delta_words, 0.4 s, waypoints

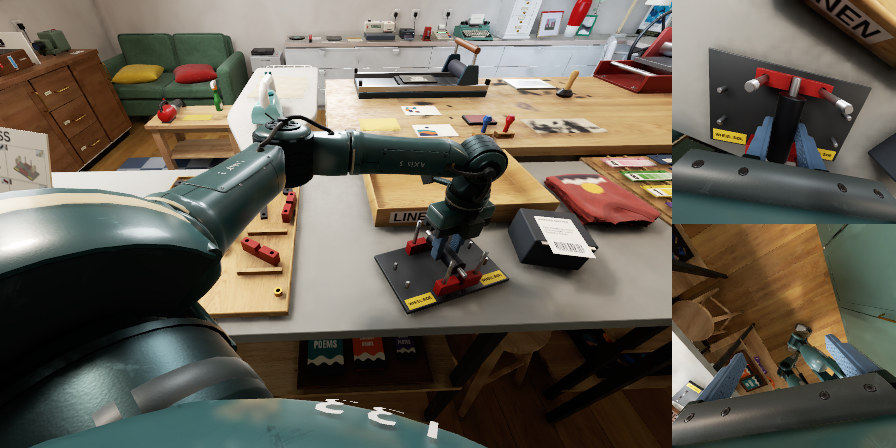R 463 235 -105, -1 100 -1, -16 -2 -99, 110. L 224 429 392, 0 100 0, 95 0 32, 31. Base. Head 41 42. Camera 1329, 0 67 74, 100 0 0

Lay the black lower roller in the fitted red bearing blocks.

R near 1 L down 20 tipaway 0 close 10 B500500500
